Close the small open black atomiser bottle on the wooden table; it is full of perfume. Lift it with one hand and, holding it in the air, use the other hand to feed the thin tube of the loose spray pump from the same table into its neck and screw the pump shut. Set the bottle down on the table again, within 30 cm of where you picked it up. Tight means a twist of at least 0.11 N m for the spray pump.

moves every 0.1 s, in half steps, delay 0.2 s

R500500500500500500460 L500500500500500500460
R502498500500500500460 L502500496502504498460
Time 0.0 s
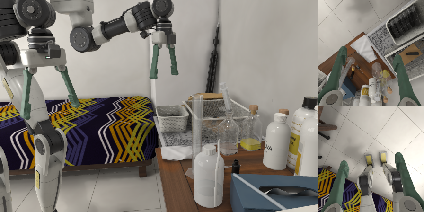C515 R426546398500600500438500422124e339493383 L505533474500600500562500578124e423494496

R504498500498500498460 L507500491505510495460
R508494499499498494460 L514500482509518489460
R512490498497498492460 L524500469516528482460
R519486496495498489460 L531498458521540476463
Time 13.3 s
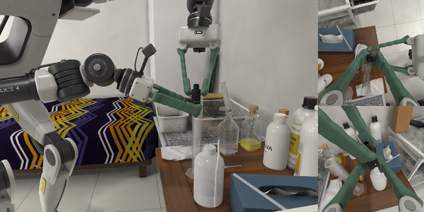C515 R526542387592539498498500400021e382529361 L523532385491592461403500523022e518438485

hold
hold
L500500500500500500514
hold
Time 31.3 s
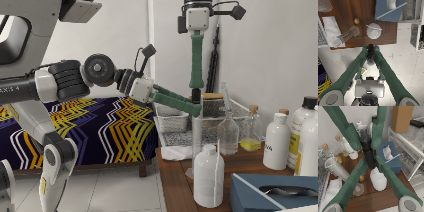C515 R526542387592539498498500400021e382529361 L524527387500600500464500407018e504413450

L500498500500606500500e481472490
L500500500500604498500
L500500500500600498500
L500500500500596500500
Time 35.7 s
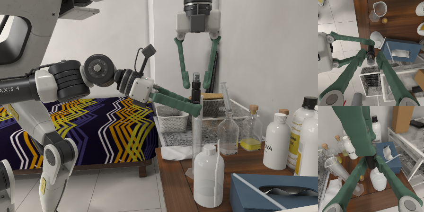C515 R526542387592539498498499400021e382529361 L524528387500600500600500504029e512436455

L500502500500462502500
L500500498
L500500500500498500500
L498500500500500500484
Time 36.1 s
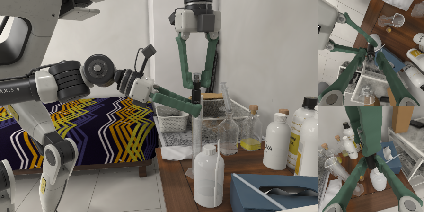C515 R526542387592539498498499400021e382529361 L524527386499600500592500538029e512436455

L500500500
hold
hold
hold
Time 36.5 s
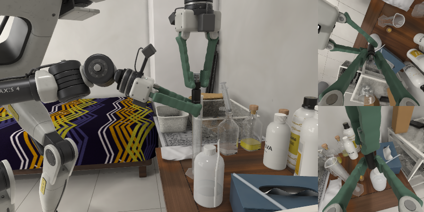C515 R526542387592539498498499400021e382529361 L524527386499600500592500538018e512436455

L500500500500500498493
hold
L500500500500500500500
L500500500500500500504
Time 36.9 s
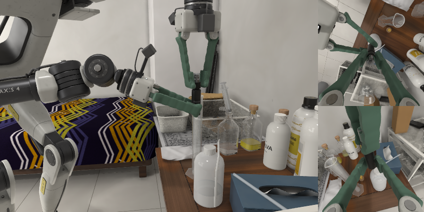C515 R526542387592538498498499400021e382529361 L523527386500600500592500538018e512436455

hold
hold
hold
hold
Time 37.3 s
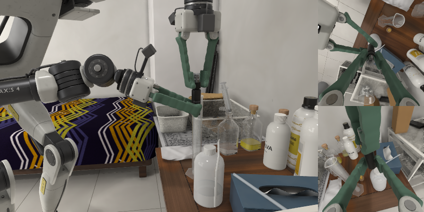C515 R526542387592538498498499400021e382529361 L523527386500600500592500538018e512436455

L500500500500542500500e496480500
L500500500500582500500
L500500500500596500500
L500502500500596500500e496482498
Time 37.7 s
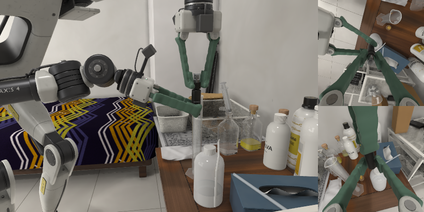C515 R526542387592539498498499400021e382529361 L523527386500600500600500500018e511433455

L500500500500596498500
L500498500500598498500
L500500500500600500500e494478497
L502500500500600500500
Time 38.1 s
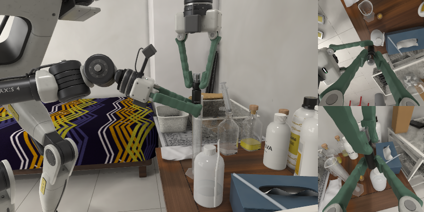C515 R526542387592538498498499400021e382529361 L523528387500600500580500439018e511430454

L502500500500602500500
L500500500500602498500
L500500500500602498500e491474495
L500500500500602500500
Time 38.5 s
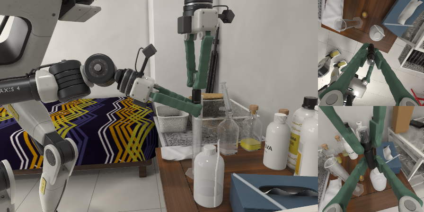C515 R526542387592539498498500400021e382529361 L523528387500600500515500401018e509425454

L502500500500602500500
L502500500500602498500e485472490
L500500498500602498500
L500498498500602498500
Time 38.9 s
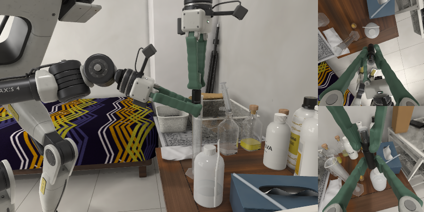C515 R526542387592539498498500400021e382529361 L523528387500600500441500419018e507420452

L500498500500602498500
L500500500500602500500
L500500498500584500500
L500500498500558498500e504504502
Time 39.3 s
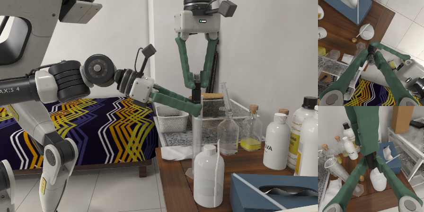C515 R526542387592538498498500400021e382530361 L523528387500600500400500491018e505415451

L500500498500544498500e511516507
L502500500500542500500e513520510
L502500500500540500500e511524507
L500500498500540500500e515524510
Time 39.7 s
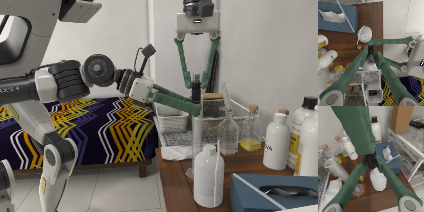C515 R526542387592539498497500400021e382529361 L523528387500600500403500526018e506417451

L500500498500542500500e513522508
L500500500500542500500e507516505
L500500500500540500500
L500500500500540500500
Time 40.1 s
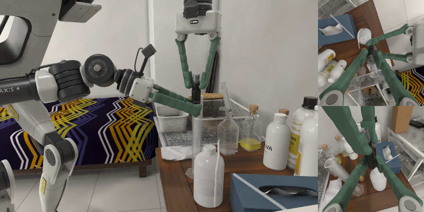C515 R526542386592538497497500400021e382529361 L523528387500600500414500551018e508421453

L500500498500534500500
R500500500500500500500 L500500500500490500500
hold
hold
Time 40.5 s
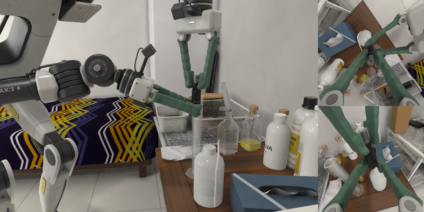C515 R526542387592539497497500400021e382529362 L524528387500600500421500561018e508421453

hold
hold
L500500500500506500500
L500500500500514500500
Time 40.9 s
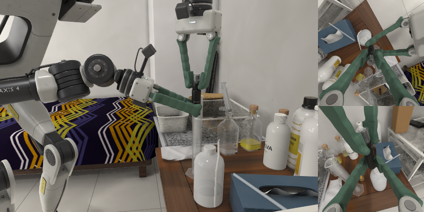C515 R526542387592538498497500400021e382529361 L524528387500600500420500561018e508421453

L500500500500518500500
L500500500500520500500e500502500
L500500500500522500500e504508502
L500500500500522500500
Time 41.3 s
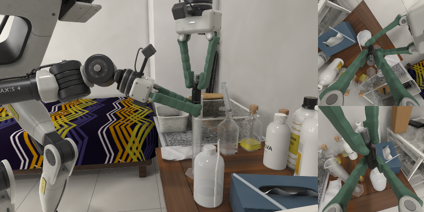C515 R526542386592538496496500400021e382529362 L524528387500600500427500568018e508421453

L498500500500514500500
hold
L498500500500504500500
hold
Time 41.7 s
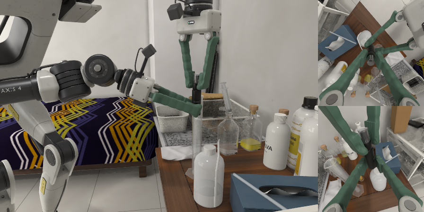C515 R525542386592538496496500400021e382529362 L524528387500600500433500575018e508422453

R502500500500496500517
hold
R500500500
hold
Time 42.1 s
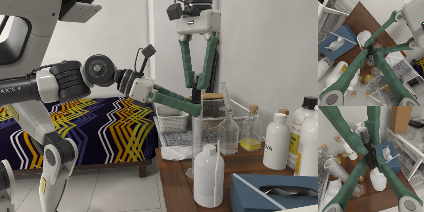C515 R526542387592538497497500400030e382529362 L523528387500600500434500575018e508422453

R498500500
R490500501
R478500501
R462498501
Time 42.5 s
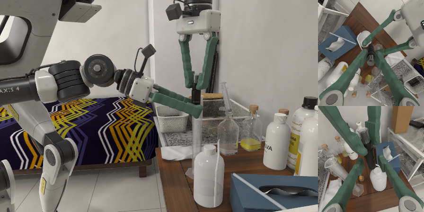C515 R525542387592538498497500400038e381530361 L523528387500600500435500576018e508421453

R453496502500498500500 L502500500
R463496503500496498500 L513504506500496500500
R478496501498496498500 L531510514500488500500
R490498503 L553520527500480500500
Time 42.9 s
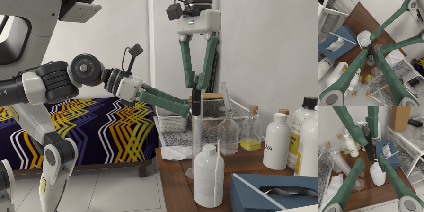C515 R516541387593538499499500400038e374533359 L525528387500600500434500575018e508422453

L574526535500472500500
L586528541500468500500
L588532541500468500500
L578540536500470500500
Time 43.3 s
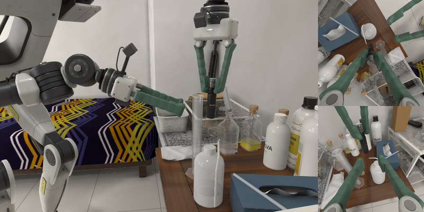C515 R515541387593538499500499400038e372534358 L542534395499600500419499558018e511427456

R500500498 L565554528500472498500
L542572517500478498500
L523588507500484498500
L512598501500486498500e496582483
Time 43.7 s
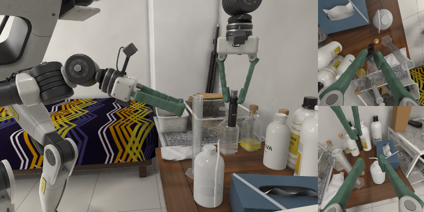C515 R515541387593537500500499400038e372534358 L553545401498600500410499543018e512438455

L508602501498486498500
L506604501498488498500
R500500502 L506600499500488498500
L504590499500490498500
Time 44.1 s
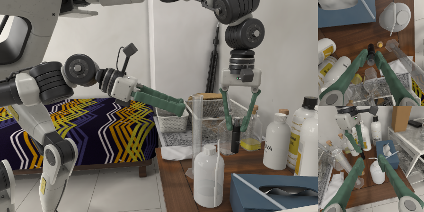C515 R515541387593538499500499400038e372533358 L555568401499600500406499533018e510456450

R500500500 L504578499500494498500
L504558499498496500500
L502540498
L502522498500500498500
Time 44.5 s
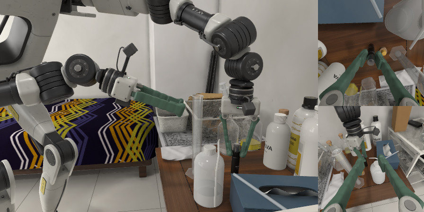C515 R515541387593538500500499400038e372533358 L556585401499600500404499527018e503472441

L500512498
hold
hold
hold
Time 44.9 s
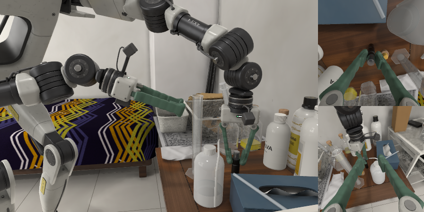C515 R515541387593537500500499400038e372533358 L556588401500600500404500527018e501476439

hold
L500500500500500500521
hold
hold
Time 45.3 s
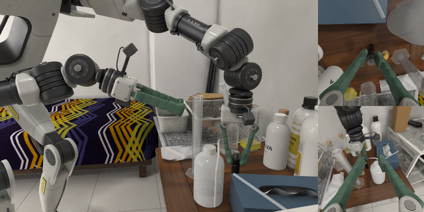C515 R515541387593537500500499400038e372533358 L556588401500600500404500527018e501476439

hold
hold
hold
L500494500
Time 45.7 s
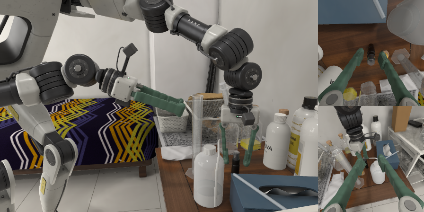C515 R515541387593537500500499400038e372533358 L556588401500600500404500527039e501476439

L500484500
L500466502
L498444502
L500430500
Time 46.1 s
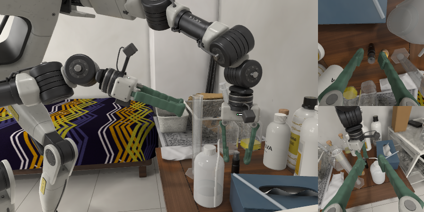C515 R515541387593537500500499400038e372533358 L556585401500600500404500527039e504471442

L500430500
L500442502
L498458500
L498476500
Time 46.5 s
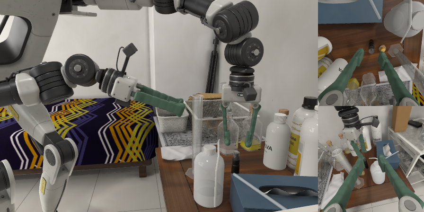C515 R515541387593537500500499400038e372533358 L556569401500600500404500527039e509459449

hold
hold
L500502502
hold
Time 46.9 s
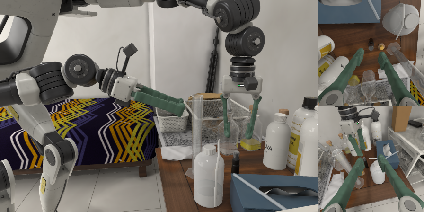C515 R515541387593537500500499400038e372533358 L556567401500600500404500527039e510456449

hold
hold
hold
hold
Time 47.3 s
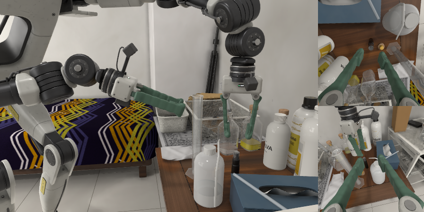C515 R515541387593537500500499400038e372533358 L556567401500600500404500527039e510456449

hold
hold
hold
hold
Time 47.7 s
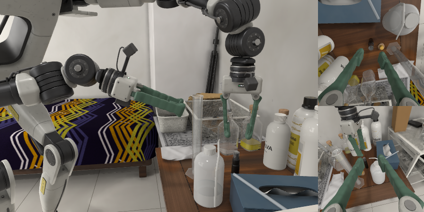C515 R515541387593537500500499400038e372533358 L556567401500600500404500527039e510456449

done
